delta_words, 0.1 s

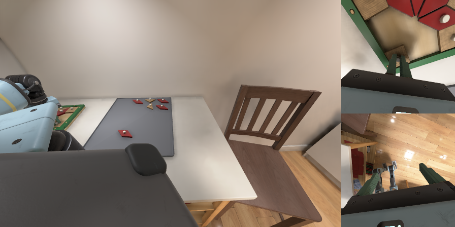R 349 152 -191, 0 100 0, 54 0 -84, 110. L -596 391 442, 0 100 0, 50 0 87, 11. Base. Head 57 37. Camera 428, 0 60 80, 100 0 0

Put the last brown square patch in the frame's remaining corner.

R right 0 L down 1 open 16 B500500500
